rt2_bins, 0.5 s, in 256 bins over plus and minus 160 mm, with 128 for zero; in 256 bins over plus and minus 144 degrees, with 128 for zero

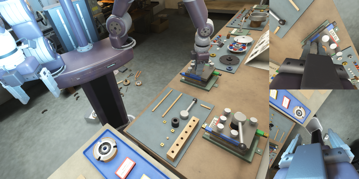R 330 -207 330, 0 0 -100, -34 -94 0, 94. L 323 473 102, -1 -1 -100, -87 50 1, 27. Base. Camera 790 -48 613, -71 23 -67, 45 88 -16

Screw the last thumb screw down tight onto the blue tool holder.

0 128 128 128 128 128 128 0 128 128 128 129 128 179 183 128 128 128
